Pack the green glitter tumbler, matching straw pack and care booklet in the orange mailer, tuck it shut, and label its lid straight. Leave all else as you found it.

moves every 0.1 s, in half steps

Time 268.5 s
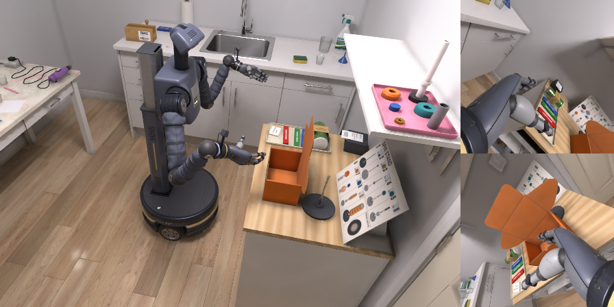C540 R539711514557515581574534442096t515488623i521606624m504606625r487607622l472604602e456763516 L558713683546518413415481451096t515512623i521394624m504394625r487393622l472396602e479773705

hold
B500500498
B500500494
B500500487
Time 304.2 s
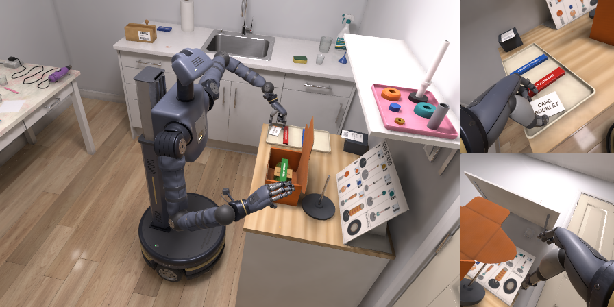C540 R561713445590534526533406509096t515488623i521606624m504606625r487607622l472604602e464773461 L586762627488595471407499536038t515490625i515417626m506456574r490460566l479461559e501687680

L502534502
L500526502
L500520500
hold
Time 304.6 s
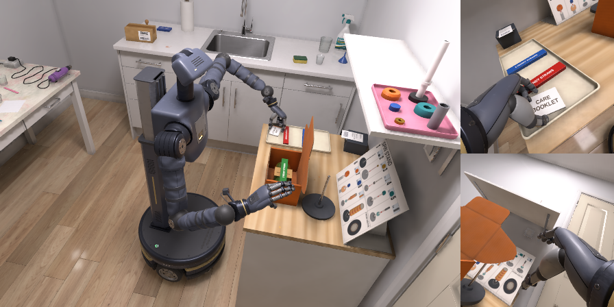C540 R561713445590534526533406509096t515488623i521606624m504606625r487607622l472604602e464773461 L586767628488595471407499536038t515490625i515417626m506456574r490460566l479461559e503689680

hold
hold
Lt500496500i500503500
hold
Lt500496500i500504500
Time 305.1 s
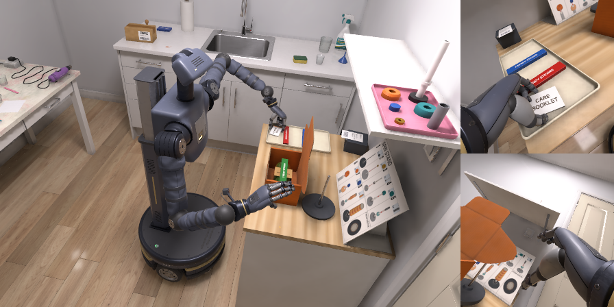C540 R561713445590534526533406509096t515488623i521606624m504606625r487607622l472604602e464773461 L586767628488595471407499536035t515487625i515419626m506456574r490460566l479461559e503690680

Lt500497500i500505500
Lt500499499i500502499
Lt501495499i501505499m500500497r500500498l500499498
Lr500500497l501500497
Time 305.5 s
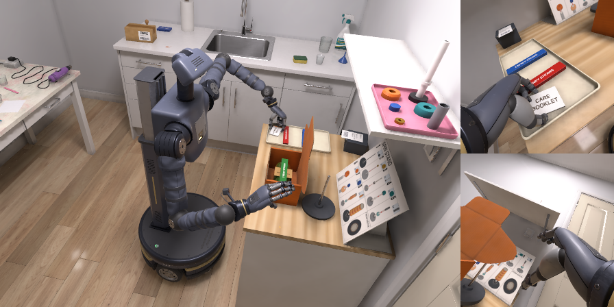C540 R561713445590534526533406509096t515488623i521606624m504606625r487607622l472604602e464773461 L586767628488595471407499536033t515487624i515420625m506456573r490460565l479461558e503690680

Lt501493500i501506500m500500497r500500497l501500497
Lm500500497r500500497l500500498
L500500500t500494500m500500497r500500497l500499498
Lm500500497
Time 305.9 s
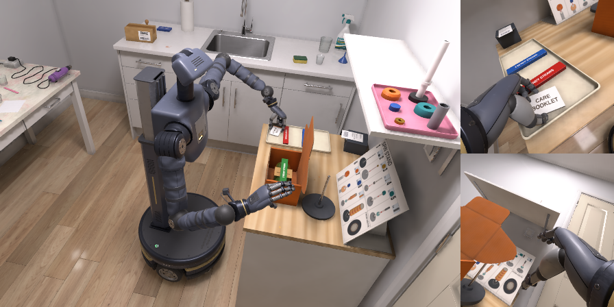C540 R561713445590534526533406509096t515488623i521606624m504606625r487607622l472604602e464773461 L586767628488595471407499536033t515486624i515420626m506456569r490460561l479460555e503690680

L500488500
L500464500m500500498r500499498l500499499
L498442492
L497432476t500501500i499499500m500500506r500500504l500500503
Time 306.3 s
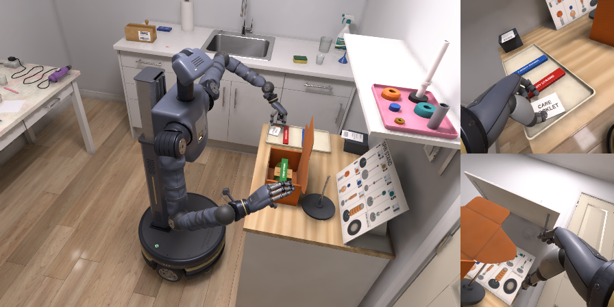C540 R561713445590534526533406509096t515488623i521606624m504606625r487607622l472604602e464773461 L586758627488595472407499536025t515481624i516426625m507456567r491459560l479459554e501687680

L497436452500498500500m500501507
L496456444500496500500m500500506
L497482466r500500502l500500502
Lr500500502
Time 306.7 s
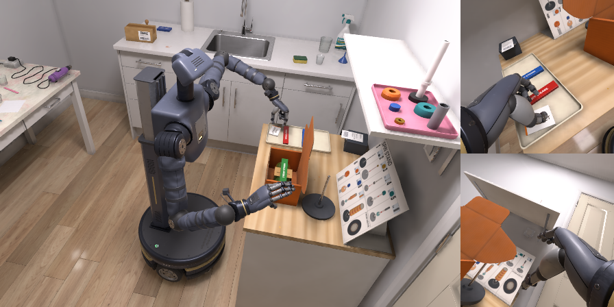C540 R561713445590534526533406509096t515488623i521606624m504606625r487607622l472604602e464773461 L585750618489595472406499534028t515483624i515424625m507456574r491460565l478460558e501686680

hold
Lt500501500i500498500l500501501
L502508506498500496500t500506500i500493500
L504522514496502490500t500506500
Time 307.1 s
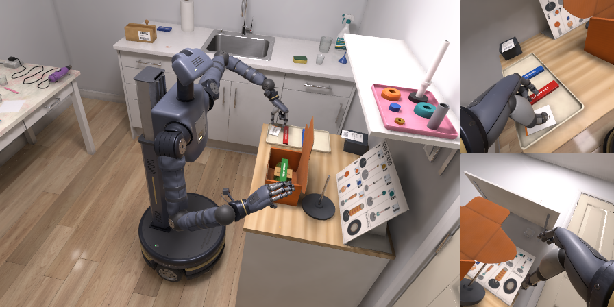C540 R561713445590534526533406509096t515488623i521606624m504606625r487607622l472604602e464773461 L586751618490595471406500534031t515484624i515421625m507456574r491460566l478461559e501686680

L507534520494502484500
L509540524494502482500
L509540526494502482500
L509536524494500482500
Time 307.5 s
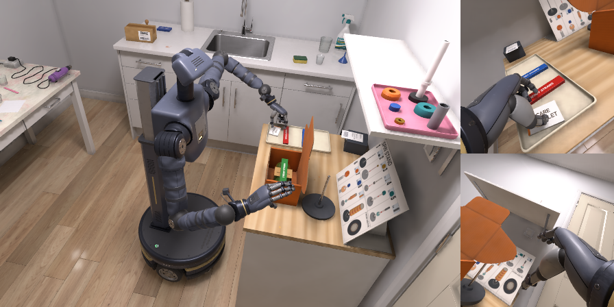C540 R561713445590534526533406509096t515488623i521606624m504606625r487607622l472604602e464773461 L588760624502594465408515536037t515489624i515417625m507456574r491460566l478461559e500686680

L506528516496500488500
L502520506
L502510498
L504504498
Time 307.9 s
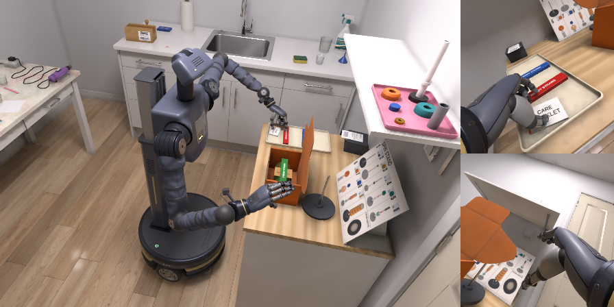C540 R561713445590534526533406509096t515488623i521606624m504606625r487607622l472604602e464773461 L589763625506593464408519535037t515489624i515417625m507456574r491460566l478461559e500689681

L508504496
L512504496
L512504496
L508504494
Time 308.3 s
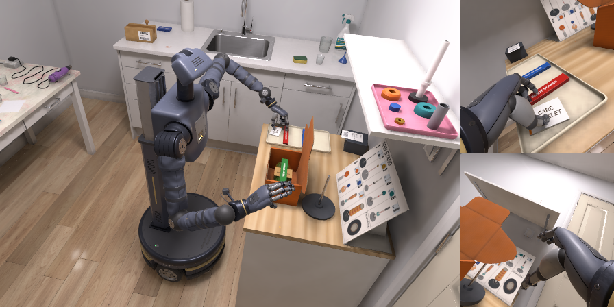C540 R561713445590534526533406509096t515488623i521606624m504606625r487607622l472604602e464773461 L591763625505593464408519535038t516490624i515417625m507456574r491460566l478461559e501690681

L504496496t498499500
L502486498
L494482500504500508500
L480486505509500520500
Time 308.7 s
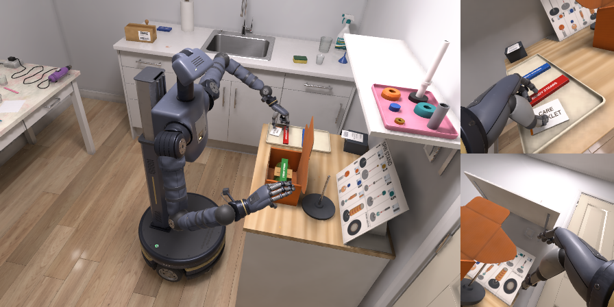C540 R561713445590534526533406509096t515488623i521606624m504606625r487607622l472604602e464773461 L590761624501594467408514536037t514489624i515417625m507456574r491460566l478461559e501689680

L476496509509500524500t501500500
L480504511509500522500
L488506506506500514500
L494504502502500506500
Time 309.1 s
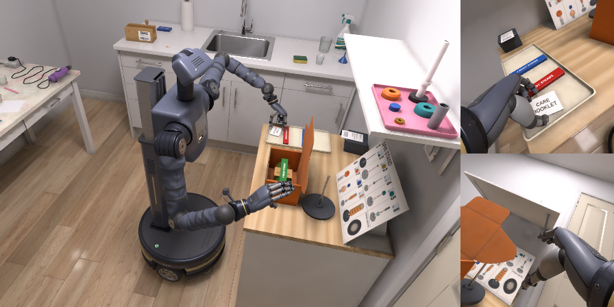C540 R561713445590534526533406509096t515488623i521606624m504606625r487607622l472604602e464773461 L586761626488595471407500536037t515489624i515417625m507456574r491460566l478461559e502688680

L498500500
hold
hold
L500510500
L500524500500500496500
